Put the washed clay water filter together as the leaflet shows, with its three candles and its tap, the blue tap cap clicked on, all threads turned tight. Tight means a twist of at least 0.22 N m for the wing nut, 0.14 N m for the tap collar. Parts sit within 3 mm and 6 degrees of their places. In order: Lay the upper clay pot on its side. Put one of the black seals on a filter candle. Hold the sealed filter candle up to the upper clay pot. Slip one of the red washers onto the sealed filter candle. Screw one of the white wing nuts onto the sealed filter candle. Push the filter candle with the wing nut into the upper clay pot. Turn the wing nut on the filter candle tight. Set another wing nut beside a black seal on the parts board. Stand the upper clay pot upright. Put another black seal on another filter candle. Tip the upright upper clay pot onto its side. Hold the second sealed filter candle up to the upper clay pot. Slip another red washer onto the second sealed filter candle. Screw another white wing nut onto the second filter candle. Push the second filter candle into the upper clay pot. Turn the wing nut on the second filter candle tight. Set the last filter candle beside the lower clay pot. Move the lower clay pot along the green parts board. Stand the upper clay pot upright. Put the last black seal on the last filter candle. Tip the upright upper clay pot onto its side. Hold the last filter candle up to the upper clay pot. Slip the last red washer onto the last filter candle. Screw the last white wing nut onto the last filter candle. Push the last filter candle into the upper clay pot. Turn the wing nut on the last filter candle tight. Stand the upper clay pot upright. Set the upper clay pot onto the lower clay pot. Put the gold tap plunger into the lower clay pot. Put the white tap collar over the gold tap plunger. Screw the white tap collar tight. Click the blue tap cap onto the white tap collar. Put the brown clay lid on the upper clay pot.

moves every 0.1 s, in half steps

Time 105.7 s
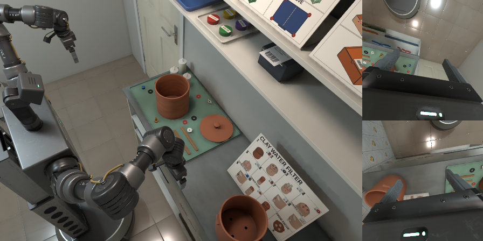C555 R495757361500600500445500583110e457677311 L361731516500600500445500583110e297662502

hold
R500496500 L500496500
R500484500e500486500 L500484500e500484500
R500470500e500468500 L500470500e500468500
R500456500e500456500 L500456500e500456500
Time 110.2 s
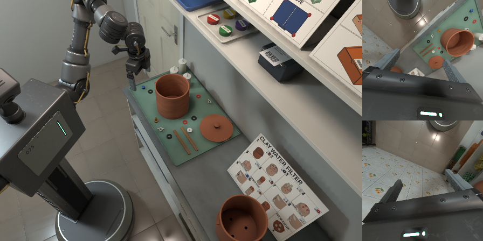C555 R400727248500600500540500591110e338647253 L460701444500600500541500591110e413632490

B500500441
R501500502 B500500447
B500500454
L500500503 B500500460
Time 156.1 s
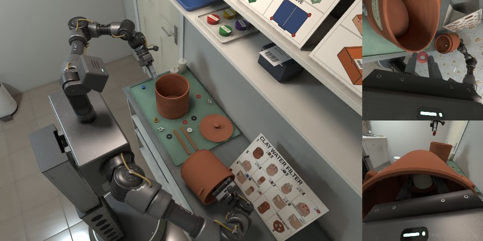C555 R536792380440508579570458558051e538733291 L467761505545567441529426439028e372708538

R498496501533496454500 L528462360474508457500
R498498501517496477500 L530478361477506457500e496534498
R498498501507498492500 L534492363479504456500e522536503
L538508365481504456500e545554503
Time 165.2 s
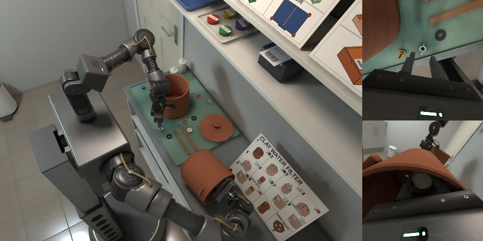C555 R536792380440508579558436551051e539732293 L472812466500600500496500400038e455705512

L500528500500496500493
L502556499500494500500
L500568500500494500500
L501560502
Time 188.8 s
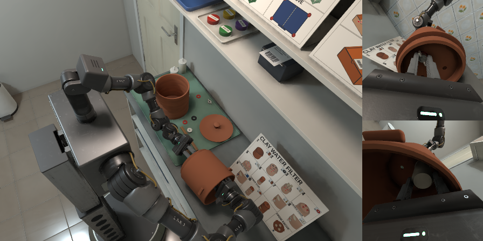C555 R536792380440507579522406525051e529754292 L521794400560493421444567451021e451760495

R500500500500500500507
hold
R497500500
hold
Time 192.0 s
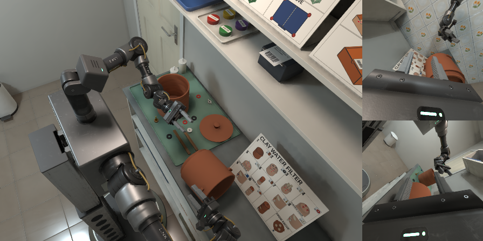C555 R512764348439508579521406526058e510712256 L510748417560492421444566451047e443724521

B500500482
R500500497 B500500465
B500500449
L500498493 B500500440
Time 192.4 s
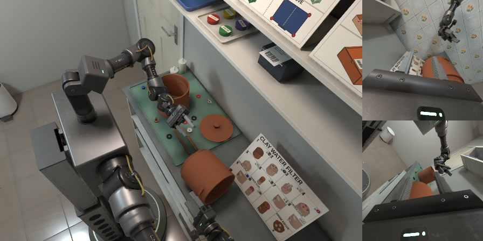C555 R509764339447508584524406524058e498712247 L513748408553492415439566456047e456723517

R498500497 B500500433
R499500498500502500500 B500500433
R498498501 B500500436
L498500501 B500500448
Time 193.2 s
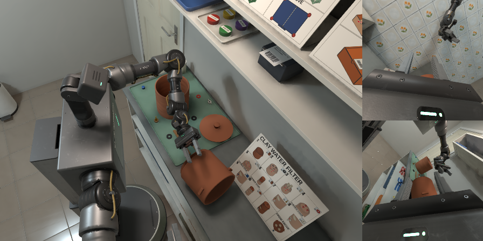C555 R493764312473508596529406516058e458711227 L517748377528493404430566475047e491724498

hold
hold
hold
hold
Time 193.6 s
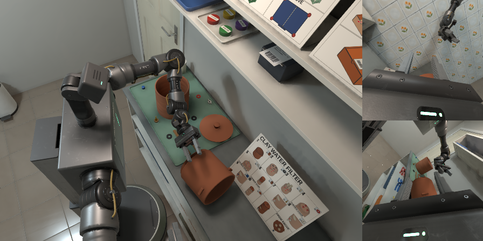C555 R494764313472508596529406516058e458712228 L517748378528492404430566474047e491723499

L505514529510500503540
L512528564521500504540e466470554
L518542599531498504540e447456579
L523550619536498505540e433456587
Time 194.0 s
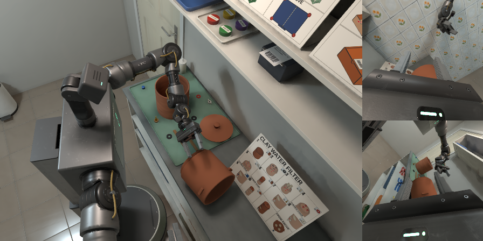C555 R494764313472507596529406516058e459712228 L519753388529505404428567482067e485718508

L526554629542496505534e430448579
L530554628543492507500e433452567
L534554630547486509500e439444555
L538552632548482513500e445458543
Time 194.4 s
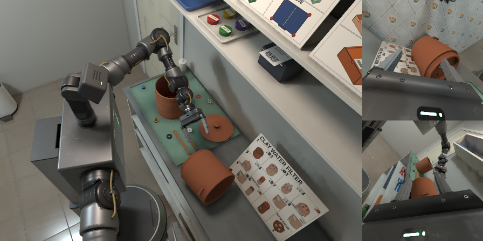C555 R493764313472508596529406516058e459712228 L523763411532529410426567496101e471709522

L541546635548476516500
L539548636547472522500
L540540638545468526500e479458509
L542540640543464530500
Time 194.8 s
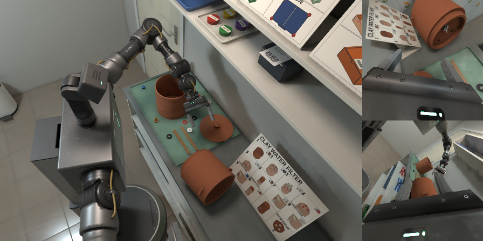C555 R493764313472508596529406516058e458712228 L531773442539563434416555502101e463700527

L539538642541458534500
L535536640540458535500e515472486
L529536642538458539500
L525538640533458540500
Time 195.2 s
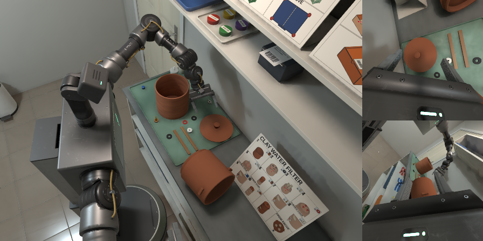C555 R494764313472508596529406516058e459711228 L537781471535587464406533489101e464695525

L522540640530458540500e546492462
L516544639530458540500e552510460
L512552630528462539500e560528454
L507562621522464536500e567542446
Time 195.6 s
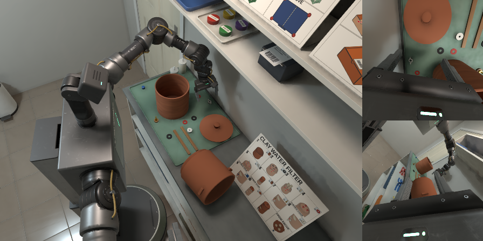C555 R494764313472508596529406516058e458712228 L540789498516598489407511466101e474696518

L505584602519466531500e564562448
L504594578514468522500e557580449
L500586543510480513500e536576462
L501562514
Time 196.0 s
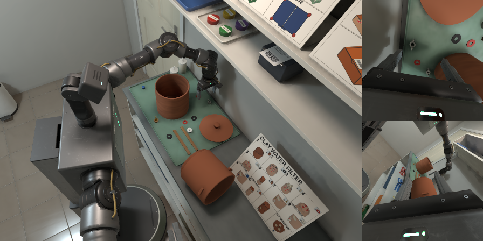C555 R494764313472508596529406516058e458712228 L540806515500600499415499448101e484710509

L500538500
L500522497
hold
L502504499
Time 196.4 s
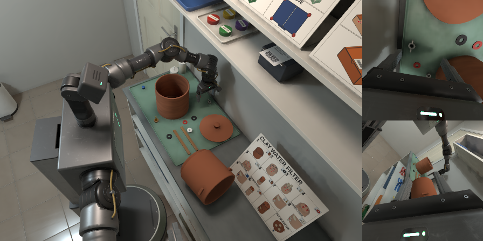C555 R493764313472508596529406516058e458712228 L540811515500600500415500448101e485714508

hold
hold
L500500500
hold
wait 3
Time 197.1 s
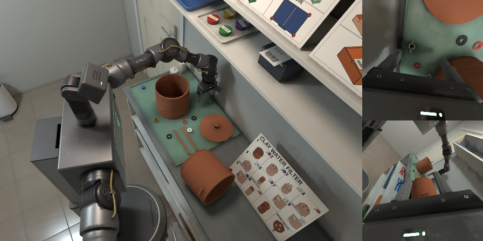C555 R494764313472508596529406516058e458712228 L540812515500600500415500448101e485714508

L502500499
hold
L502500499
hold
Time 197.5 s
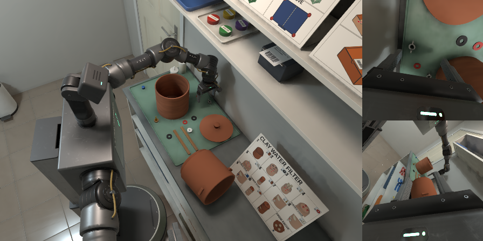C555 R494764313472508596529406516058e458712228 L541812515500600500415500448101e486714508

hold
hold
L498528504500506500500
L496554505500510500500
L495568504500510500500
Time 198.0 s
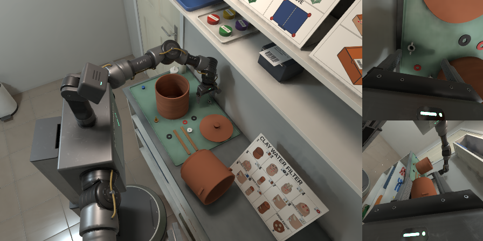C555 R493764313472508596529406516058e458712228 L540817515500600500413500451101e486718506

L500560500
L500548500
L500534500
L500518500
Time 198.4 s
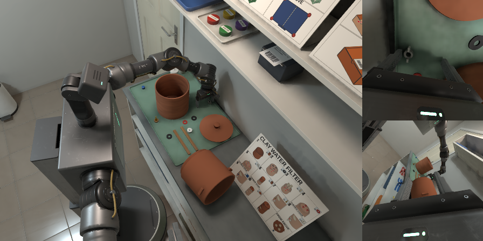C555 R494764313472508596529406516058e458712228 L540826515500600500412500453101e488725503

hold
hold
hold
L500500500500500500460
L500500500500500500460
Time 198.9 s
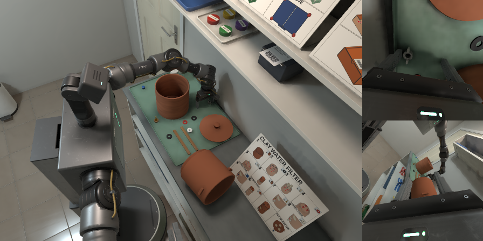C555 R494764313472508596529406516058e458712228 L540828515500600500412500452101e488726503

L500500500500500500460
L500498500500500500460
L500500500500500500460
L500500500500500500460
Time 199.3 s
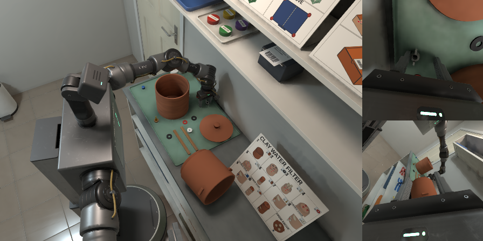C555 R494764313472508596529406516058e458712228 L540828515500600500412500453054e488726503

L500500500500500500460
L500498500500500500461
hold
L498500501
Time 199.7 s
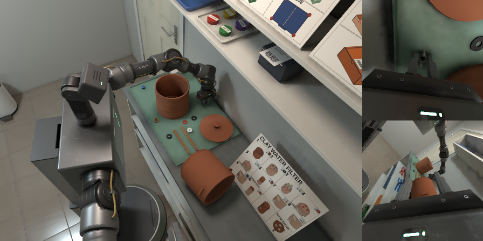C555 R494764313472508596529406516058e458712228 L540828515500600500412500453021e488726503

L500484500
L499456498
L501428479
L501412446500498500500
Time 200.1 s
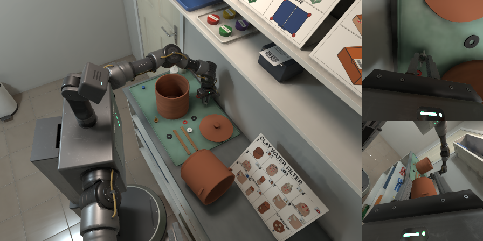C555 R494764313472508596529406516058e459712228 L541820514500600500412500452021e486720506

L497414414498496501500
L488426396500496503500
L477440389500496503500
L467452384
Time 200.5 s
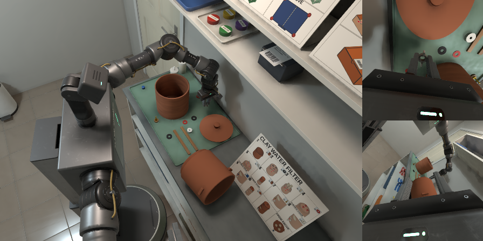C555 R494764313472508596529406516058e458712228 L539805495500600500413500450021e485708508

L451464387497500502500
L437478392497504502500
L424490397498510501500
L413500403498516501500
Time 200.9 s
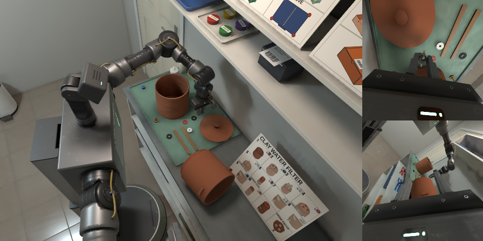C555 R494764313472508596529406516058e459712228 L528799473500600499412499452021e485705508

L402510409498520501500
L398516417498526501500e511508484
L395520419500530500500
L399522421500534500500
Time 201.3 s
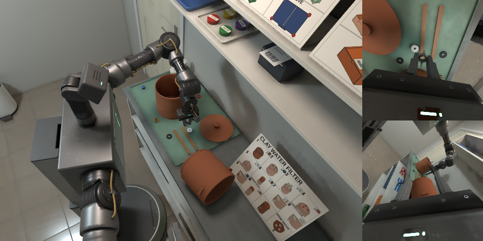C555 R494764313472508596529406516058e458712228 L508802455500600500405500468021e487707506

L405534422500536500500
L415548426501538502500
L439556444500530500500
L470552470
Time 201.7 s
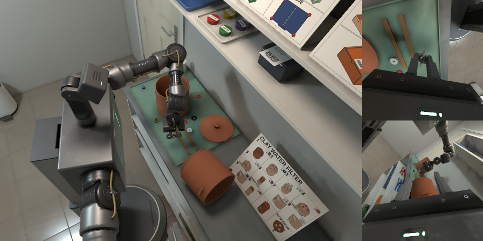C555 R494764313472508596529406516058e458712227 L492810441500600500400500492021e494715495

L491540492
L500526503
L500516503
hold
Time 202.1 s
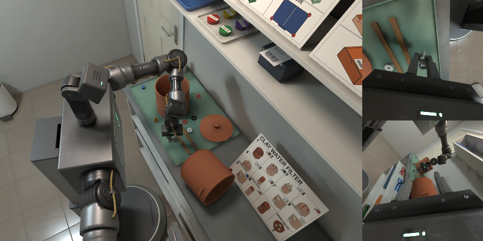C555 R494764313472508596529406516058e458712228 L491816440500600500400500493021e494721494

hold
hold
hold
hold
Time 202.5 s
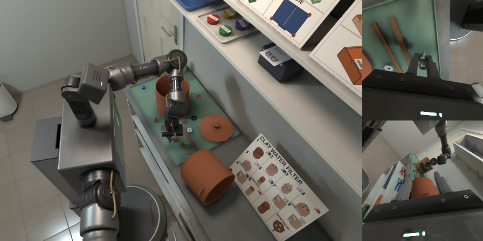C555 R494764313472508596529406516058e458712227 L491817440500600500400500493021e494721494

L500516503
L500530500
L500540500
L500538500
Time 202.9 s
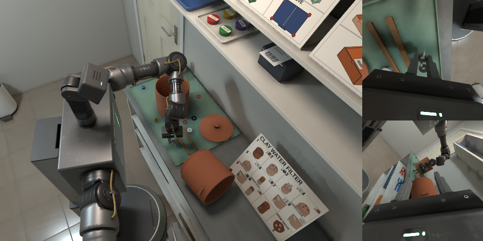C555 R494764313472508596529406516058e458712227 L491822440500600500400500493021e494725494

L500534500500500500500
L498526501
L498516501
hold
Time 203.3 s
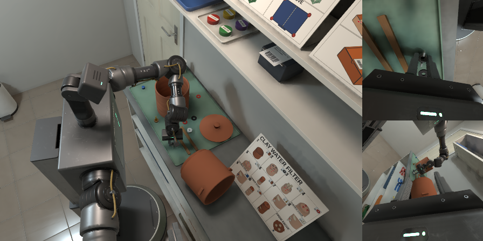C555 R494764313472508596529406516058e458712227 L491827440500600500400500493021e493730494

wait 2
L500500500
L500504500e504494495
L500508500e502498496
L500508500e499506496
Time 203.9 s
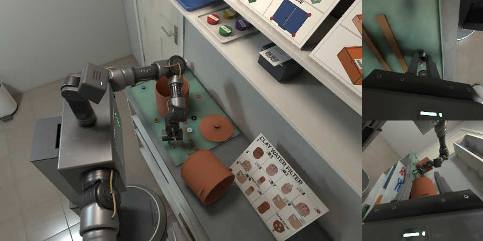C555 R494764313472508596529406516058e459712228 L491828440500600500400500493021e493729493

L500500500
hold
hold
hold
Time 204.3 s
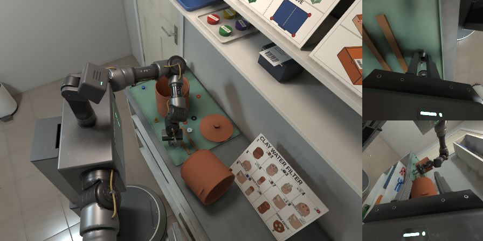C555 R494764313472508596529406516058e459712228 L491828440500600500400500493021e493730493

hold
hold
L500500500500500500515
hold
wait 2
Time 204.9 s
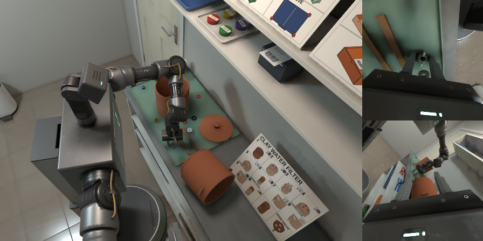C555 R494764313472508596529406516058e459712228 L491828440500600500400500493036e493730493

L500496500
L500462500
L500418500
L502386499e512402503
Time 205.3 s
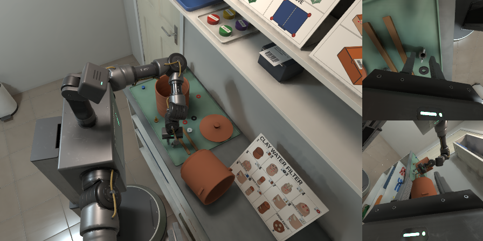C555 R494764313472508596529406516058e459712228 L491820440500600500400500493036e494724494

L500384500
L498416501
L498462501
hold
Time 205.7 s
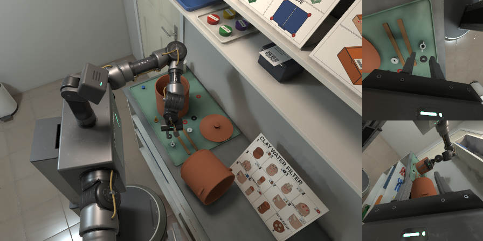C555 R493764313472507596529406516058e458712228 L491804440501600500400501493036e495710495

hold
hold
hold
B500500509
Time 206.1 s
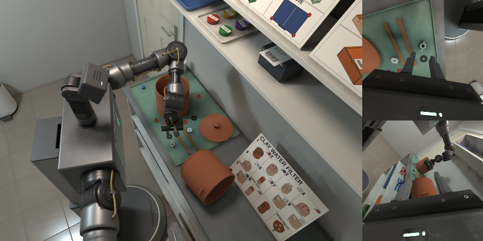C555 R494764313472508596529406516058e458712228 L491804440500600500400500493036e495710494

B500500525
L500500503 B500500543
R502498506 B500500551
L499500506 B500500551
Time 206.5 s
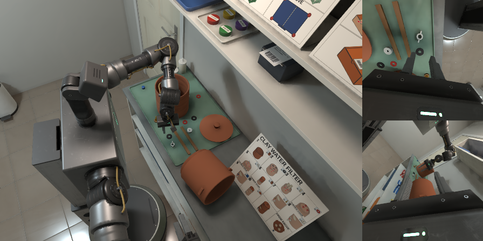C555 R501764323462507592527406519058e475712234 L484804448500600500402500483036e482710503

B500500538
B500500520
hold
L501500494
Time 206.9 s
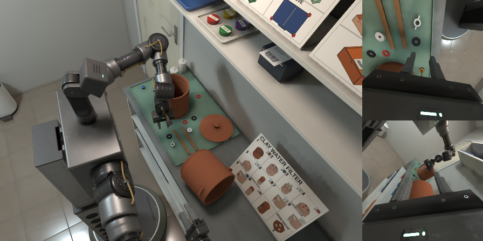C555 R504764330455508589526406521058e485712239 L478804454500600500403500475036e472710509

hold
hold
hold
hold
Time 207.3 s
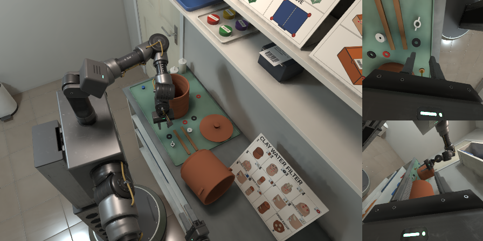C555 R504764330455508589526406521058e485712239 L479804454500600500403500476036e473710508

R499500498
hold
hold
hold
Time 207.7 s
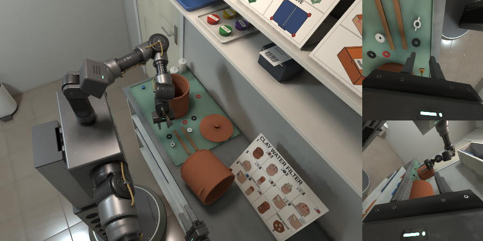C555 R504764329455508589526406521058e485712239 L479804454500600500403500476036e473710508

R525506513502498496470 L510502503500528500507
R555512526504494492500 L520504503500558500500
R585520538507490487500 L527502502500574500500
R604526544508488484500 L527502502500574500500
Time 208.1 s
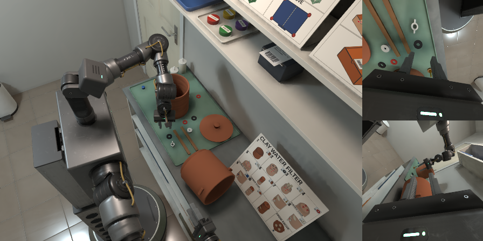C555 R513766334452507588520404519028e493720243 L481804454500600500400500507043e473710508

R611528546509488483500 L524512502500566500500
R606524542509488485500 L517526502500554500500
R598520538507490487500 L510536503500534500500
R591518533507490487500e602482600 L502534503e504520495
